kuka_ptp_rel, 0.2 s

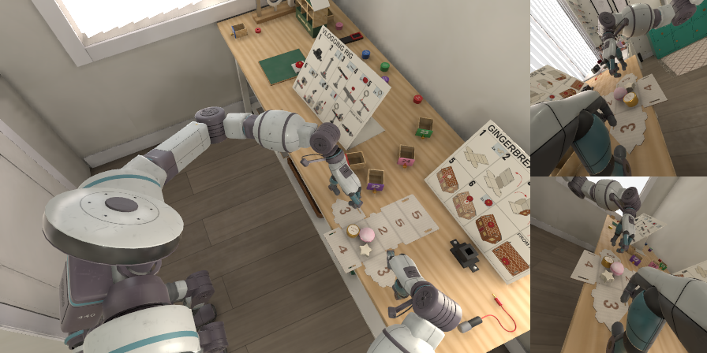R joints 83 42 -35 93 87 -80 -41, 784 -203 786, 2 9 -100, 28 96 9, 27, tips 24 26 133, 25 91 135, 8 54 93. L joints 94 44 -56 99 87 -64 -25, 772 104 788, 2 -9 -100, -36 93 -9, 26, tips 24 -26 133, 25 -91 135, 9 -54 93. Torso joints 281. Base. Camera 392 -378 1915, 11 52 -85, 94 -34 -9

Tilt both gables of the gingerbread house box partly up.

R: PTP_REL {A1 0.52, A2 -0.47, A3 0.21, A4 -2.20, A5 3.45, A6 -2.71, A7 -7.01}
R: GRIP(26.5)
L: PTP_REL {A1 0.05, A2 -0.04, A3 0.11, A4 -1.60, A5 4.82, A6 -1.28, A7 -8.28}
L: GRIP(26.8)
